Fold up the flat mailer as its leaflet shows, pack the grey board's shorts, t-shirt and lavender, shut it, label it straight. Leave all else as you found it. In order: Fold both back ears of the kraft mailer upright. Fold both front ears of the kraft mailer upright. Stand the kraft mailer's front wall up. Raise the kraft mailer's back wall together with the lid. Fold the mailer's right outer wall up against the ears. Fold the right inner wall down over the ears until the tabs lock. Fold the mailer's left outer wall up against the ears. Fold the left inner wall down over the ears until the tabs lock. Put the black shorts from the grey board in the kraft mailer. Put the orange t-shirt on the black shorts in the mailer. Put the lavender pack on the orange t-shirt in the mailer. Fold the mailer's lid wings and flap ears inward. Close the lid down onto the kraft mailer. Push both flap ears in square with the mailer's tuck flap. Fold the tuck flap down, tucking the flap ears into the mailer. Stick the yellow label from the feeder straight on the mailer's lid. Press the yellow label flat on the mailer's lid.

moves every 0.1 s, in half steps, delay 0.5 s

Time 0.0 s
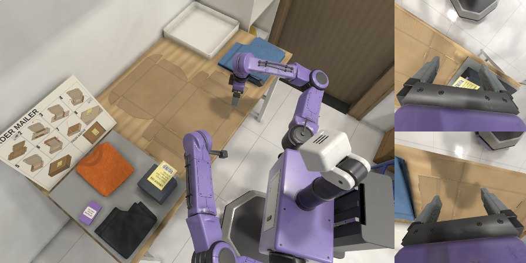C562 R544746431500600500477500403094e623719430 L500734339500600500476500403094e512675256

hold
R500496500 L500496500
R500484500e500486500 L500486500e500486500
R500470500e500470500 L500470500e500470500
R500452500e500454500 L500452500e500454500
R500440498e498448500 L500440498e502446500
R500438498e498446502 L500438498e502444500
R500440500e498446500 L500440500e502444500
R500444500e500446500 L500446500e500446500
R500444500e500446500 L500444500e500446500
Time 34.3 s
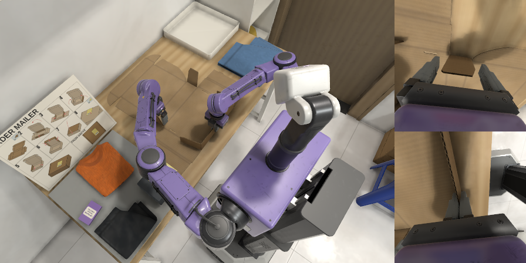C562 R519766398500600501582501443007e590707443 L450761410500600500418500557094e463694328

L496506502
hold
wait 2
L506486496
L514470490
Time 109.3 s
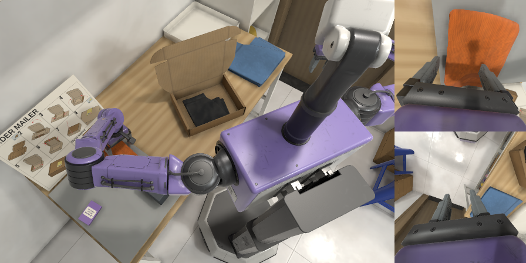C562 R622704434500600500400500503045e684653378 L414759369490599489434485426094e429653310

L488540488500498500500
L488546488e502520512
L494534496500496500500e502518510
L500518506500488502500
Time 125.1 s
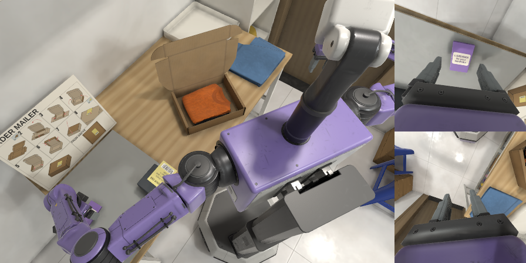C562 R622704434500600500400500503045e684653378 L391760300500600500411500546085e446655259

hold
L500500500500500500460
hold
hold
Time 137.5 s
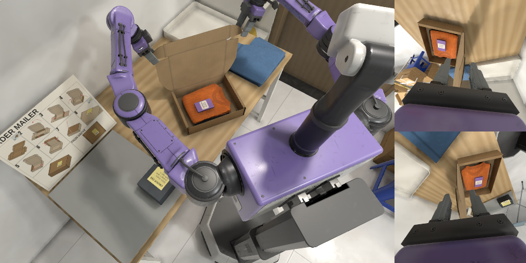C562 R544695478466593484539498408045e614655421 L455696441535593513461502592045e454651352

R500500498500500500485 L500500498500502500485
hold
R500500500
hold
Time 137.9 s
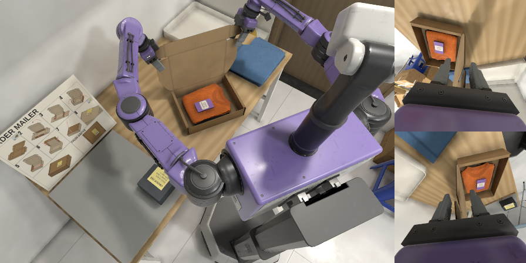C562 R539707476466593484539498408045e612661421 L459707443535593513461502592045e455657353

R500500500500504500480 L502500500500496500479
R502500496500516500500 L502498498500482500500
R502500494500532498500 L502498494500468500500
R504498492500544498500 L504498492500456500500
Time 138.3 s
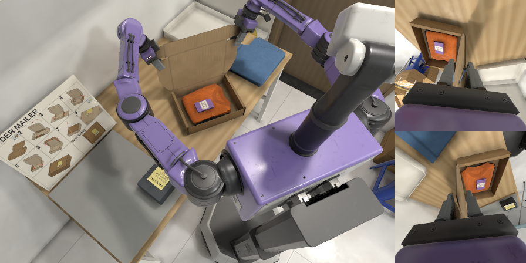C562 R539707476466593484539498408030e612661421 L459707442535593513462502592030e455657353

R502496490502548500500 L504498490500452500500
R502498488502548500497e550500499 L506498490500452500500
R502498488500548500508e546502495 L506498490500452500500
R502498488498550500500 L508498490500452500500
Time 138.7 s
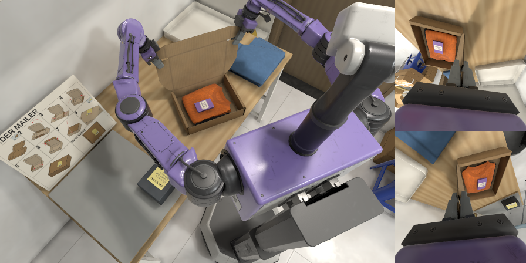C562 R539707476465593486534498406009e613661421 L460707443534593514457502590009e454657352

R502498486500550500500 L508498490500450502500
R500498484500550500500 L510498488500450500500e481488470
R500500482502550500500 L512500486500450500500e483490470
R498500480502550500500 L516500486502452500500e485488472
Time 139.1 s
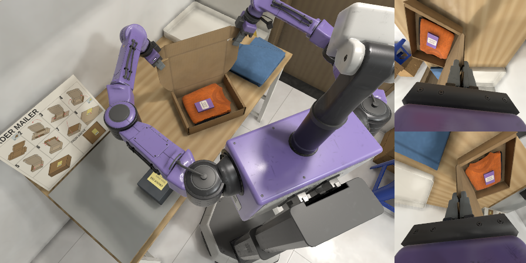C562 R539707474464593497507499400007e622661421 L460707441529593523434502575010e448656345

R498500478504548500500 L516500486504452502500e487486476
R499500476504548502500 L518500484504452502500
R499500474504548502500 L520500484506450502500
R497500474504550504500e510492498 L520500484506450502500
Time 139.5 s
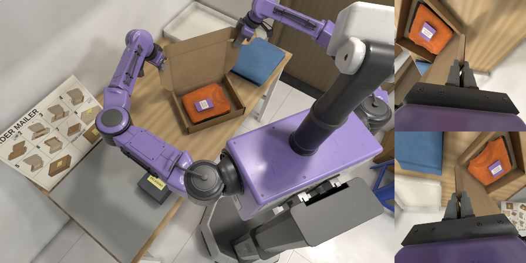C562 R540707472464593507477499403010e628660420 L462707439520593530415501552011e444653339

R495500476504550504500 L520500486506450502500
R493502476504548504500 L520500488506452500500
R492502478504548504500 L520502490506452500500
R492502478504548504500 L520502490506452498500e506486508
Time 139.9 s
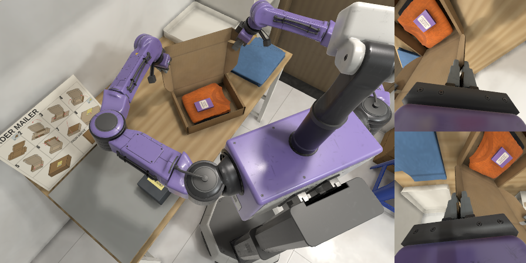C562 R540707468468593520450501413010e632658420 L464707437510593537403500526010e441651335

R492502478504548504500e480492504 L522502490506450500500e510490516
R490500480504548504500e476492503 L522500492506450498500
R490502480504548504500e470494505 L520502492506452500500
R488502482504548506500 L520502494506452498500
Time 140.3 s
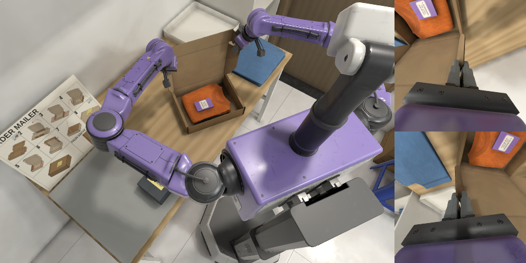C562 R539707464473591531427501432010e634656420 L468708434497591541400498497010e441647333

R488502482504548506500 L520502496506452498500
R488502484504548506500 L520502498506452498500
R488502484504546506500 L518502498506454498500
R492502490502532504500 L512502498504468498500
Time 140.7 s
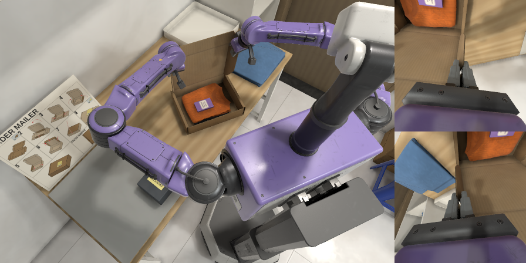C562 R538708461481590540410501455009e631655420 L471708433485590542405500468010e442645335

R494500494
R498500498500506500500
R498500498500502500495 L502498500500498500495
R498500498500500500495 L502498500500498500495
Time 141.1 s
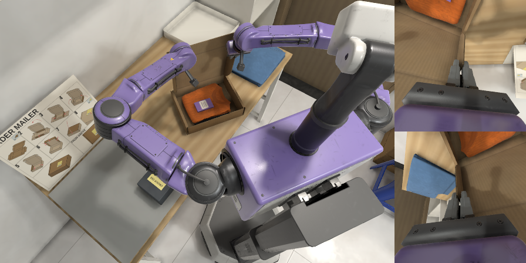C562 R536708458490588546402498483009e625652421 L474709432475588540418503442010e445642339

L500498500500500500495
hold
hold
R502500500500502502504
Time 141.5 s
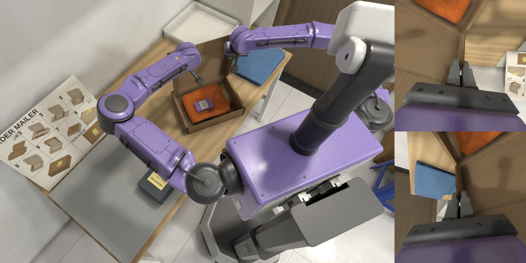C562 R535709457494588548400496494009e622651421 L475709432471588538425504434010e447640342

L498498500502498500504
hold
hold
hold
hold
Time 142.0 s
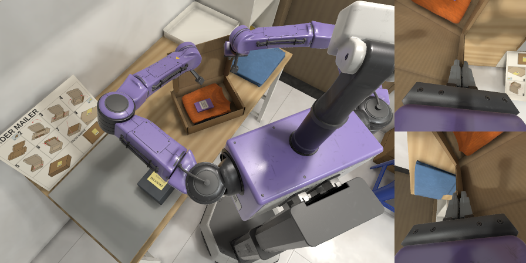C562 R535709457494588548400497493007e621651421 L476709432471588538424504435007e447640342

hold
R508508482512500504500e516510498 L506508480512498506500e488510486
R517516462522500510500e528518499 L515516462524498511500
R523524448532500513500 L521524446532498515500
R525528445532502515500 L523526443534498513500
R525532447532500513500 L521532444532500513500
R523536450532498513500 L519536448532502515500
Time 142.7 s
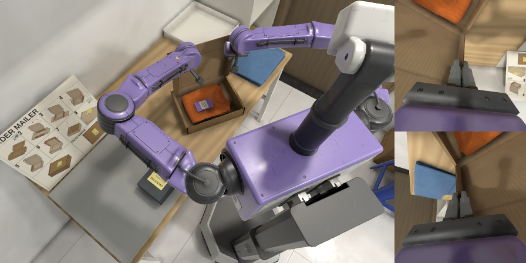C562 R535709457493587548400496493008e622651421 L476709432471588539425504435008e447640342

R523540454534494511500 L517538452532506517500e488540488
R523542456534492511500 L517542452532508519500
R523544456534490509500 L515544452530512519500
R521544460532490507500 L515542456528512517500
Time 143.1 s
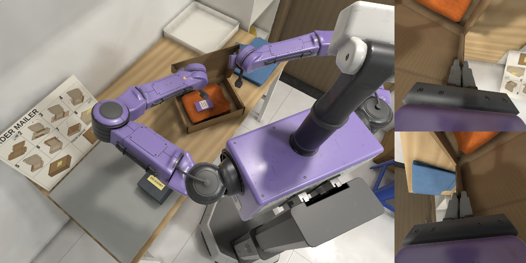C562 R539712448487576563401490492008e627654421 L479713423464576554424510436008e444642338

R515532472522492504500 L511530470518508512500
L506518484
hold
R502504498
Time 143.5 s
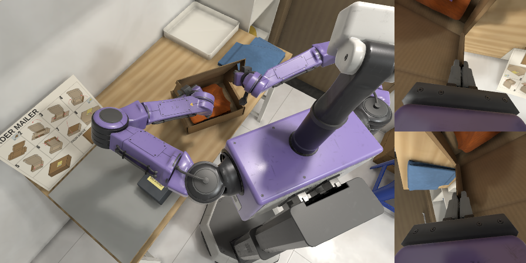C562 R542719441479559578402486485008e630659420 L482719415459559570420514441008e442648336

hold
hold
hold
hold
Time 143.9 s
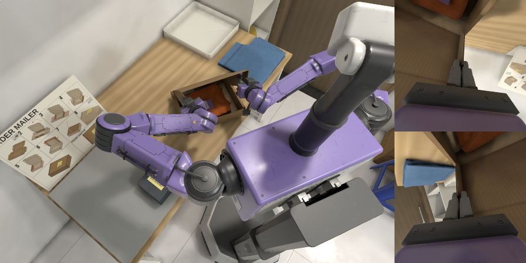C562 R544723436475548584403486479008e630664420 L484724411458548577417514446008e442655336

L502502500
hold
hold
R502502498500490494500
R502502500502484488532
R502502500502484488500
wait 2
R502500496498498498500
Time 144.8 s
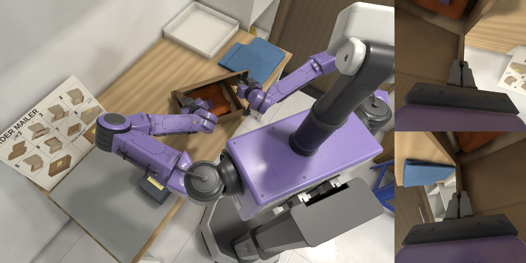C562 R545724436475548584403486479008e630664420 L484724410458548577417513446008e442655336

R515514468494488490500e518502496 L502502500
R533526445490482482500
R569522464482496488500
R600508506476518497496
